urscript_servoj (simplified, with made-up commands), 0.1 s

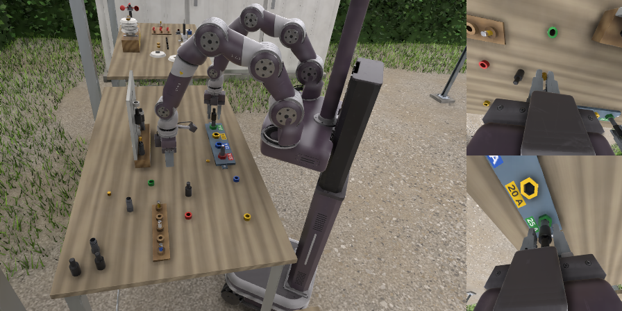R joints -8 36 29 91 1 24 -105, 448 -132 80, -1 0 -100, 92 38 -1, 35. L joints 17 31 27 98 1 24 17, 423 299 106, 0 0 -100, 57 -82 0, 10. Torso joints 812. Base. Camera -90 1066 815, 27 -76 -59, -92 -38 8
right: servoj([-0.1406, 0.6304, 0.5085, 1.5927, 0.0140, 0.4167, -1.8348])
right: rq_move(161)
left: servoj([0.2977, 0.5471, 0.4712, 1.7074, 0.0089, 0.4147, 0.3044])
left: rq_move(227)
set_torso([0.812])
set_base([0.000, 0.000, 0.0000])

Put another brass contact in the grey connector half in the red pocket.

right: servoj([-0.1426, 0.6266, 0.5113, 1.5959, 0.0014, 0.4086, -1.6119])
right: rq_move(255)
left: rq_move(255)
set_base([0.000, 0.000, -0.0001])
